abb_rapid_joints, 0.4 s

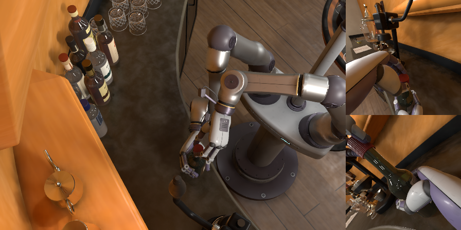R joints -7 31 134 -26 -58 73, 559 -65 995, 30 94 -18, 95 -31 0, 31, tips 17 28 135, 25 78 137, 5 73 136, -15 83 133. L joints -55 40 82 -68 74 140, 549 -100 1151, 50 -23 -83, -58 -81 -13, 25, tips 17 -32 137, 24 -73 137, 5 -73 137, -11 -28 71. Camera 858 116 2199, -29 -31 -90, -71 71 -2
T_ROB_R: MoveAbsJ [-7.4,31.2,134.5,-26.1,-57.7,73.1], vmax, fine, tool0;
T_ROB_R: g_MoveTo 31.3;
T_ROB_R: Set_thumb [17.2,27.7,134.7];
T_ROB_R: Set_index [24.9,77.9,136.9];
T_ROB_R: Set_middle [5.5,73.1,136.2];
T_ROB_R: Set_ring [-14.6,82.5,133.2];
T_ROB_L: MoveAbsJ [-54.7,40.3,82.4,-68.2,74.3,139.8], vmax, fine, tool0;
T_ROB_L: g_MoveTo 24.5;
T_ROB_L: Set_thumb [16.9,-31.9,136.6];
T_ROB_L: Set_index [24.4,-72.8,137.2];
T_ROB_L: Set_middle [5.5,-73.1,137.5];
T_ROB_L: Set_ring [-11.0,-27.9,70.8];

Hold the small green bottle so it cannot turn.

T_ROB_R: MoveAbsJ [-7.4,31.2,134.4,-26.1,-57.3,73.4], vmax, fine, tool0;
T_ROB_R: g_MoveTo 15.8;
T_ROB_R: Set_thumb [19.2,53.7,127.7];
T_ROB_R: Set_index [23.9,60.6,133.0];
T_ROB_R: Set_middle [5.5,65.5,133.4];
T_ROB_R: Set_ring [-14.7,77.2,132.4];
T_ROB_L: MoveAbsJ [-54.7,40.3,87.0,-74.0,74.5,145.3], vmax, fine, tool0;
T_ROB_L: g_MoveTo 9.7;
T_ROB_L: Set_thumb [19.8,-64.8,123.6];
T_ROB_L: Set_index [23.5,-57.7,133.0];
T_ROB_L: Set_middle [5.5,-54.7,129.5];
T_ROB_L: Set_ring [-10.9,-27.9,70.6];
